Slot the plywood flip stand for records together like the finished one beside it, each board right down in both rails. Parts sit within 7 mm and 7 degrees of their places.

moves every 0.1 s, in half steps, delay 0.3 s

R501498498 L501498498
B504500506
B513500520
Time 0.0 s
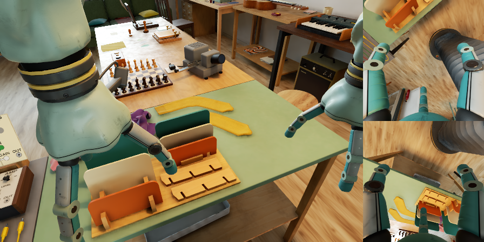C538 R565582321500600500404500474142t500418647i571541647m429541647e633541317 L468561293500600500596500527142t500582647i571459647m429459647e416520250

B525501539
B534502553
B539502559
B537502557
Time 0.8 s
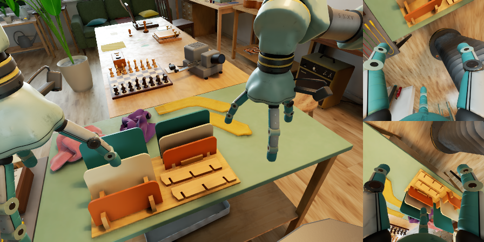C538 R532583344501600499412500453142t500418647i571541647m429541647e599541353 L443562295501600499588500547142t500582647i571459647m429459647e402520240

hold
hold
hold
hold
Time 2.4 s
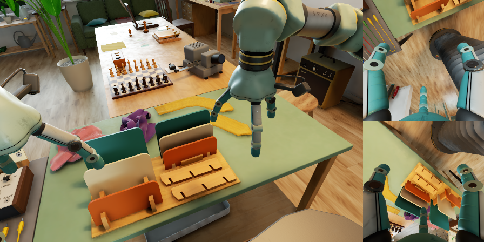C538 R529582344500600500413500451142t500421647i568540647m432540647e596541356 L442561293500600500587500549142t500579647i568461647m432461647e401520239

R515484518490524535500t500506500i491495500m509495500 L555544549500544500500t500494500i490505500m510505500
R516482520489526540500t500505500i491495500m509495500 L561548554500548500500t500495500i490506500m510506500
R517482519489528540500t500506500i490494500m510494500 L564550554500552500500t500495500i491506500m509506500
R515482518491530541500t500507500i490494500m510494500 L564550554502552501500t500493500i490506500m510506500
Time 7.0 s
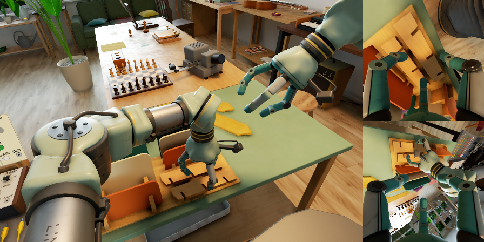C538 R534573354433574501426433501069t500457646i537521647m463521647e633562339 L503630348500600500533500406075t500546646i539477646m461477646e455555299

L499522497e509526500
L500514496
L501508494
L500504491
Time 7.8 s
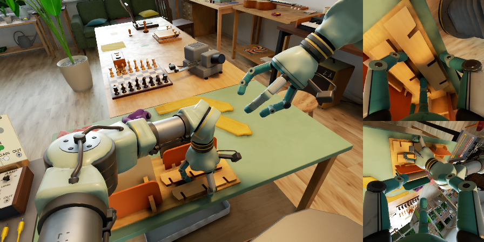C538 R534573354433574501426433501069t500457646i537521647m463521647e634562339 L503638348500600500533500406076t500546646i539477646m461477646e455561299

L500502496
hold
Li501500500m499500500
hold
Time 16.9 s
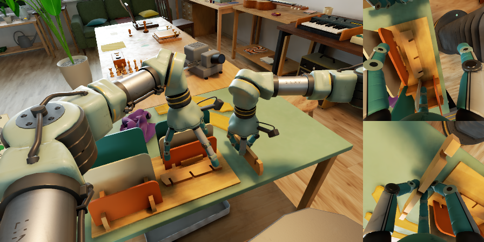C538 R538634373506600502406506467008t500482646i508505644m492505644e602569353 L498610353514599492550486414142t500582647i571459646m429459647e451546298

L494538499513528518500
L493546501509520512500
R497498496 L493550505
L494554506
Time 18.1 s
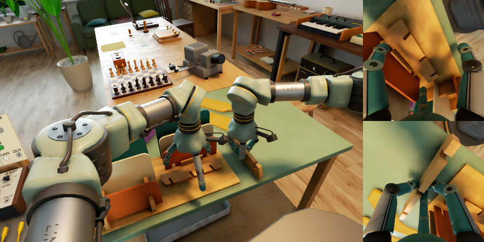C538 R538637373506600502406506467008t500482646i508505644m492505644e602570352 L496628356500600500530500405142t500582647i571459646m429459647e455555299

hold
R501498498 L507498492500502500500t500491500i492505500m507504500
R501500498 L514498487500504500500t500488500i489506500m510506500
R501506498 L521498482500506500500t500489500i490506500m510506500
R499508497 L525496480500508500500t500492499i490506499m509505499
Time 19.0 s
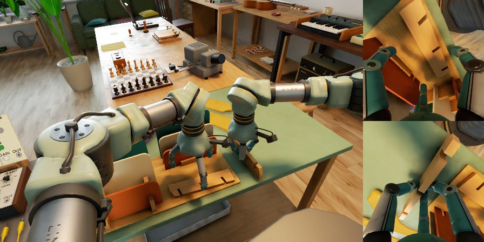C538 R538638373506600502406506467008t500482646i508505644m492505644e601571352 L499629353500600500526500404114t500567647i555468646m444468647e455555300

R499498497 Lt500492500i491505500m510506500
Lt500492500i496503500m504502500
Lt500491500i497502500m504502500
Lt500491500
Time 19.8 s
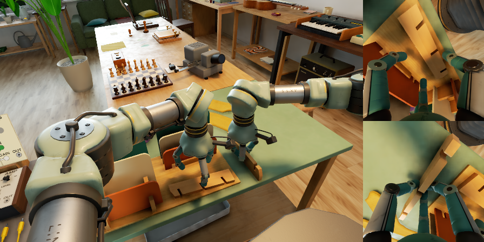C538 R538639373506600502406506467008t500482646i508505644m492505644e601572352 L500629353500600500526500403079t500550647i540477647m460477647e455555300

R499496497t500499500i501500500m499500500 Lt500496500i504498500m497498500
R499492497t500498500i502501500m498501500
R499488497t500497500i504501500m496501500 Li503498501
R499478497t500496499i505502500m495502500
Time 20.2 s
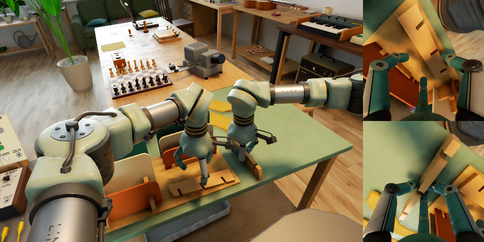C538 R538639373506600502406506467009t500482647i508506644m492506644e601572352 L500629353500600500526500403072t500548646i536479646m463479646e456555300

R499466497t500489500i514507502m486507502
R501450498t500482500i521512503m479512503
R507436499t500481500i523512502m477513502
R519422503t500488500i516509501m484509501
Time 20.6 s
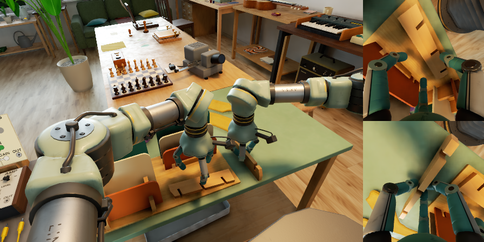C538 R538637373506600502406506467018t500477646i512508644m488507644e602570352 L500629353500600500526500403075t500546647i540477647m461477646e455555300

R530412507i509505500
R537404507500502504500m496502500
R536400501499504511500
R523402487497510521500
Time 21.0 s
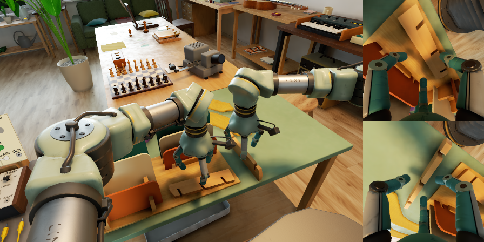C538 R540626374506600502406506467067t500458647i535521646m465521647e604564353 L500629353500600500526500403075t500546647i540477647m461477646e455555300

R507406474494512531500
R493410462493516537500
R486412456492518544500
R482412454491520545500
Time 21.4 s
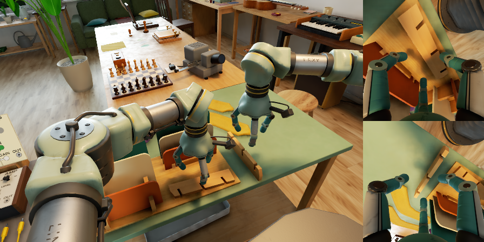C538 R544610373496600501404497471069t500457647i537521646m463522646e613558351 L500629353500600500526500403075t500546647i540477647m461477646e455555300

R480414453492520548500
R480414453492520548500
R479414452492518548500e550504471
R480414450493518546500
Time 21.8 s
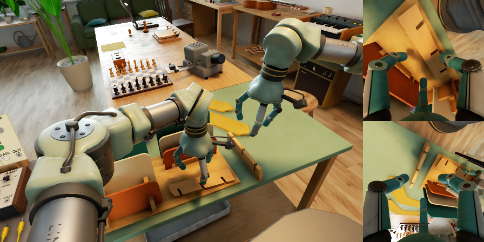C538 R541598368476597499405476480070t500457647i537521646m463522646e622558347 L500629353500600500526500403075t500546647i540477647m461477646e455555300

R480416450493518546500
R481422455492518544500
R483432461492516539500
R487450470493510528500
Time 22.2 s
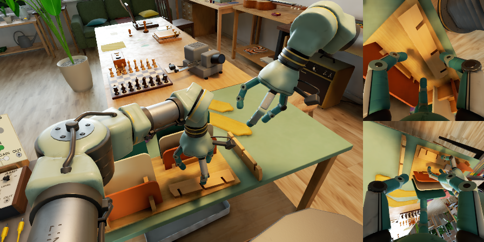C538 R537583360449586499414449492070t500457647i537521646m463522646e630558342 L500629353500600500526500403075t500546647i540477647m461477646e455555300

R491468479498506517500
hold
hold
R499496497499500502500
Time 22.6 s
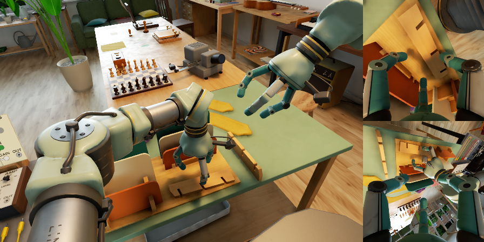C538 R534574355434575501425434500070t500457647i537521646m463522646e635559339 L500629353500600500526500403075t500546647i540477647m461477646e455555300

R499496497
hold
hold
L503504495
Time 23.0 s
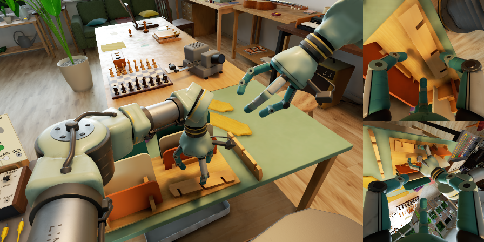C538 R534574354433574501426433501070t500457647i537521646m463522646e635559338 L500629353500600500526500403075t500546647i540477647m461477646e455555300

L505514491
L508526486502502501500
L509536484
L508538486
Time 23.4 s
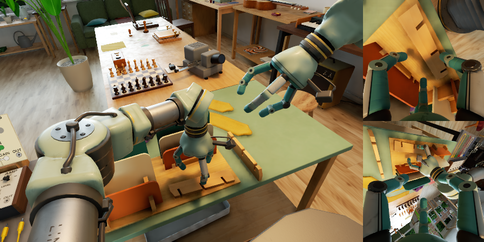C538 R534574354433574501426433501070t500457647i537521646m463522646e635559338 L500629353500600500526500403075t500546647i540477647m461477646e456555300

L504538489
L502530492
L500524496
L499516497
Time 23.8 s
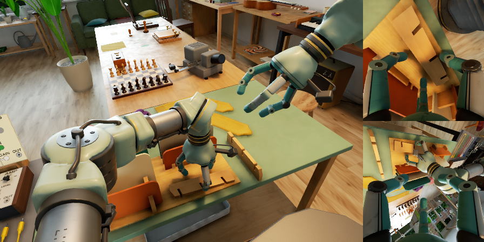C538 R534574354433574501426433501070t500457647i537521646m463522646e635559338 L501636351500600500525500403075t500546647i540477647m461477646e456559299

L499508497
hold
hold
Lt500492500i493504500m507504500
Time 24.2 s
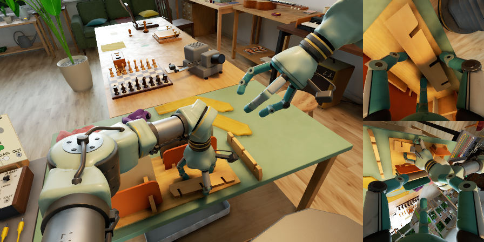C538 R534573354433574501426433501070t500457647i537521646m463522646e635559338 L502639351500600501525501403075t500546647i539477647m461477646e456561299

R497500496 Lt500488500i490506500m510506500
R495502497 Lt500488500i490506500m510506500
R495504497 L497500496t500488500i490506500m510506500
R492504498 Lt500498500i499501500m501501500
R492504498 Lt500495498i496504498m503504498
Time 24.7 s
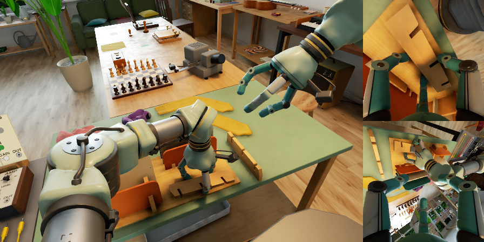C538 R534574354433574501426433501070t500457647i537521646m463522646e635559338 L502639351500600501525501403059t500538647i533480647m468481646e456561299

R492506498 Lt500491497i493506497m506506497
R492506498 Lt500490497i492507497m507507497
R491506495 Lt500489497i493507498m507508498
R491504495 L499498497i496507498
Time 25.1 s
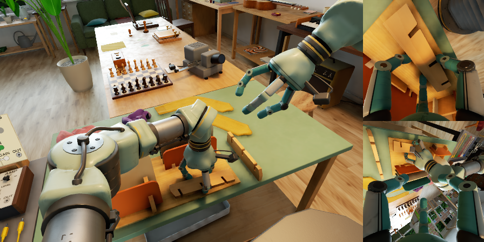C538 R533575354433574501426433501070t500457647i537521646m463522646e634560339 L502639351500600500525500403054t500537647i529482646m472482646e457561299

R493504496 L497492496
R492504498 L497484496i497507499m504508498
R492506498 L499468493
R493506496 L501452489i498508499m503509498
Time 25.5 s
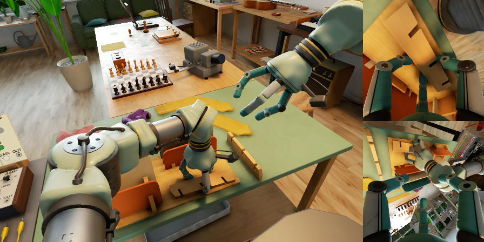C538 R532576354433574501426433501070t500457647i537521646m463522646e633561339 L502639351500600500525500403051t500537647i527483645m474483646e457561299

R493506496 L504440489499496497500
R493504496 L506436489497492494500
R492504498 L506438494491482488500e494484499
R492504498 L508446498486472483500t500488497i499507499m502509498e496492498
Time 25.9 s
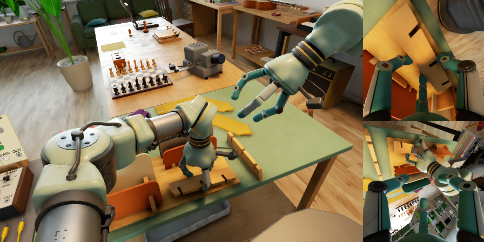C538 R531578354433574501426433501070t500457647i537521646m463522646e633562340 L502633350500600500526500403051t500537647i527483646m474484646e455557299

R490504497 L508452502484464480500e502502501
R490506497 L510458503483462477500
R491504495 L509458505481460476500i500508499m501509498
R493506496 L510460503481460476500
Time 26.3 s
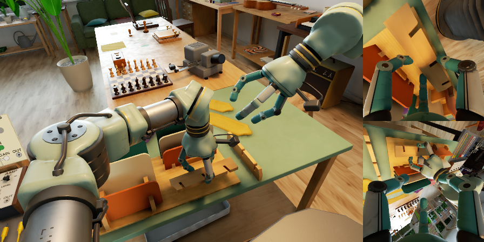C538 R529579354433574501426433501070t500457647i537521646m463522646e632562340 L503624350510599494540491409051t500538647i527483646m474484646e453555299

R493506496 L509460505481458476500
R493506496 L510462503481458476500
R493504496 L509462505481458476500
R493504496 L510462503481458476500
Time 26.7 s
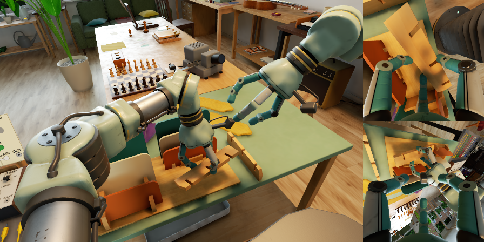C538 R528580354433574501426433501070t500457647i537521646m463522646e631563340 L505618350523597488555477420051t500538647i527484646m474484645e453555299

R492504498 L510460503481458476500
R492506498 L510460503482458474500
R492506498 L510460503482458474500
R493506496 L510462503482458474500
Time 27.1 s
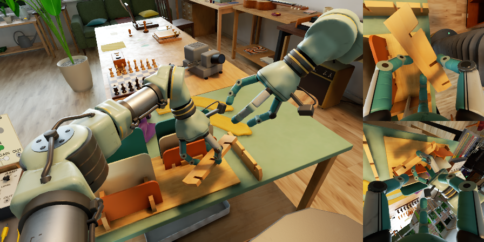C538 R527581354433574501426433501070t500457647i537521646m463522646e630564341 L508612352540590485569460440051t500538647i527484646m474484645e451557298

R493502496 L510460503481460476500
R493502496 L511460501481460476500
L511462501481460476500
L511462501481458476500
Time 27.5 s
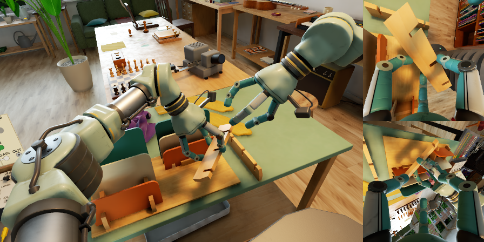C538 R526583354433574501426433501070t500457647i537521646m463522646e629565341 L509607353554583487573446458051t500538647i527484646m474484645e448560296

L511462501481458476500
L509464500483460477500
L507468499486468481500
L505474498490476485500
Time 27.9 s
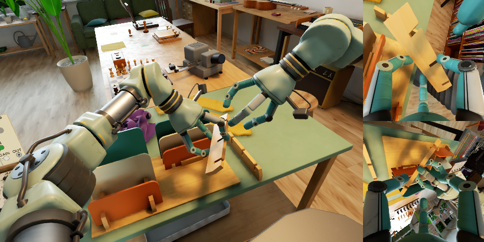C538 R526583354433574501426433501070t500457647i537521646m463522646e629565341 L512601354566575492573434482051t500538647i527484646m474484645e444563294

L503482499494484490500
hold
hold
hold
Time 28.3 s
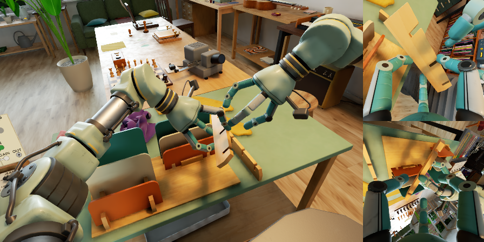C538 R526583354433574501426433501070t500457647i537521646m463522646e629565341 L513596354573568498568427497051t500538647i527484646m474484645e441567291

hold
R495504497t500505500i497498500m503498500
R488514498t500512500i490494500m510494500
R474530497499502502500t500513500i490494500m510494500
R463542498t500513500i490494500m510494500
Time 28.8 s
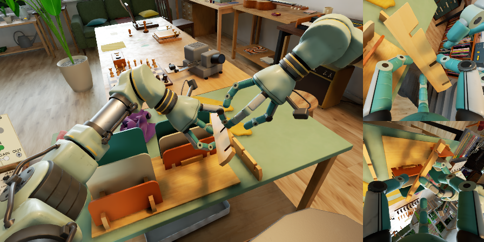C538 R526583355433574501426433501068t500458647i536521646m463521646e629565341 L513596355574567499567426499051t500538647i527484646m474484645e441568291

R455548495t500513500i490494500m510494500
R454548497t500513500i490494500m510494500
R463536498t500513500i490494500m510494500
R477524496t500506500i489494500m511494500
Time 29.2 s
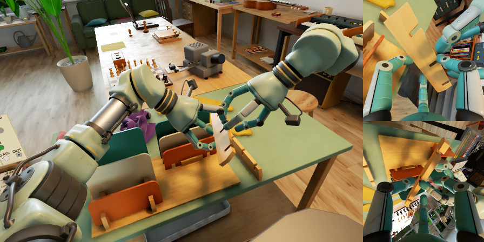C538 R521589355433574501426433502039t500475647i525514647m475514647e625569343 L513596355574567499567426499051t500538647i527484646m474484645e441568291

R487510495t500502499i499499499m501499499
R495502497t500505497i497498497m503498497
Rt500510495i494496495m506495495
Rt500511494i491494494m509494494
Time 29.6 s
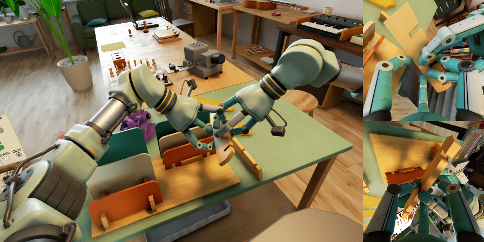C538 R516594355433574501426433502018t500483647i514509646m485509646e621573344 L513596355574567499567426499051t500538647i527483646m474484645e441568291

Ri493494496m507494496
Rt500512495i495493497m505493497
Rt500512495i497493498m503493498
Ri498493498
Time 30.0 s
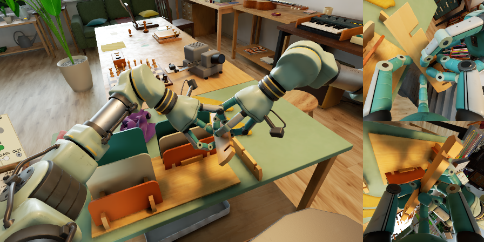C538 R516595355433574501426433502011t500485647i510508644m490508644e621573344 L513596355574567499567426499051t500538647i527484646m474484645e441567291

Rt500511495i498492498m502493498
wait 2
Lt500494499i500504500m501504500
Rt500512494i499492498m501492498 L500496496t500499500i499500500m501500500
L497494496t500501500i501499500m499499500
L493490496t500503500i503499500m497499500
L481480497t500504500i504499500m495499500
L470472497t500508499i510496500m489496500
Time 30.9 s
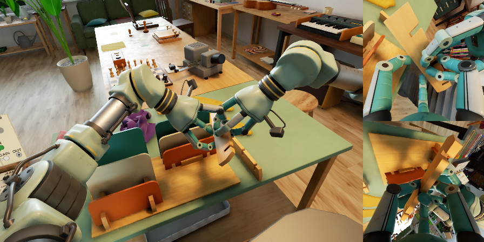C538 R516594355433574501426433502011t500485647i510507644m490508644e621573344 L513596355574567499567426499053t500539647i528482646m474482646e441567291

Ri500492498m500492498 L449462493i511495500m488495500
R499498497 L433460486t500503500i508496501m491496501
R510504503503498495500 L415462476
R524514511504494489500i494495496m507495496 L402470467e444486465
